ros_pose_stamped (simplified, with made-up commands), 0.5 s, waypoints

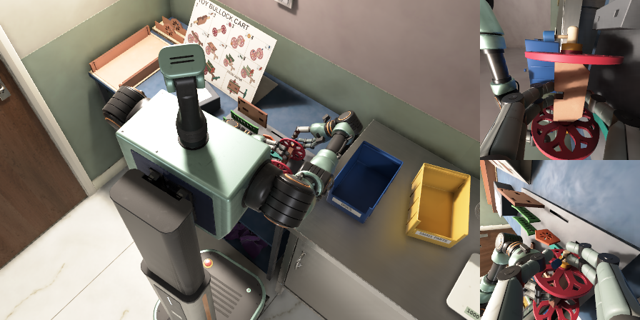R 568 -55 99, -16 68 -72, 24 -68 -69, 19, tips 0 -19 145, 12 17 147, -12 18 147. L 474 -47 87, 8 -99 -7, -1 6 -100, 42, tips 0 44 146, 12 -15 146, -12 -14 146. Base. Camera -346 -388 1367, 47 31 -83, 55 -83 0
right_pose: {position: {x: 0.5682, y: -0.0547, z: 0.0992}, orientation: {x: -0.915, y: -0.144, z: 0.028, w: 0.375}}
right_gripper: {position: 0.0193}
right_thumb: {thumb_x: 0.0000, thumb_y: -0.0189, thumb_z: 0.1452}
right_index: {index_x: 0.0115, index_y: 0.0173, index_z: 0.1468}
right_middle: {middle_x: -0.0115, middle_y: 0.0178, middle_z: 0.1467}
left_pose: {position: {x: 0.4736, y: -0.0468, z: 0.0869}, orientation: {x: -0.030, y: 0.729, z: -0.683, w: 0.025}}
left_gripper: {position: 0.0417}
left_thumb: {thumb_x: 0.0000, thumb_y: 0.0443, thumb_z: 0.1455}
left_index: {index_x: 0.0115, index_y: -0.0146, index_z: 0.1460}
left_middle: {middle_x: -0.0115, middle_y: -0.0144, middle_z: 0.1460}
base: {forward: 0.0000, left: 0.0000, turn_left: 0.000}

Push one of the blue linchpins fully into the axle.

right_pose: {position: {x: 0.5658, y: -0.0609, z: 0.1179}, orientation: {x: -0.915, y: -0.144, z: 0.027, w: 0.375}}
right_gripper: {position: 0.0185}
right_thumb: {thumb_x: 0.0000, thumb_y: -0.0183, thumb_z: 0.1460}
right_index: {index_x: 0.0115, index_y: 0.0172, index_z: 0.1469}
right_middle: {middle_x: -0.0115, middle_y: 0.0175, middle_z: 0.1467}
left_pose: {position: {x: 0.4726, y: -0.0474, z: 0.0871}, orientation: {x: -0.030, y: 0.729, z: -0.683, w: 0.024}}
left_gripper: {position: 0.0269}
left_thumb: {thumb_x: 0.0000, thumb_y: 0.0212, thumb_z: 0.1419}
left_index: {index_x: 0.0115, index_y: 0.0024, index_z: 0.1388}
left_middle: {middle_x: -0.0115, middle_y: 0.0023, middle_z: 0.1389}
base: {forward: -0.0001, left: 0.0008, turn_left: 0.000}
